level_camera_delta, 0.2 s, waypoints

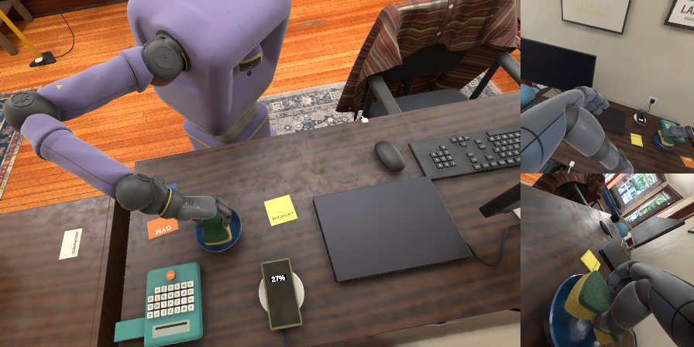R -166 618 222, 18 95 -25, 97 -13 19, 35, tips 16 14 106, 26 64 107, 7 64 107. L 167 260 644, -60 64 -49, -67 -6 74, 83, tips 17 11 104, 26 -92 107, 7 -92 107. Camera 713, -8 87 50, 100 9 0

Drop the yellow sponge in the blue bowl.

R500500500500500500485t501508499i500495499m500496500 L500500500500500500500
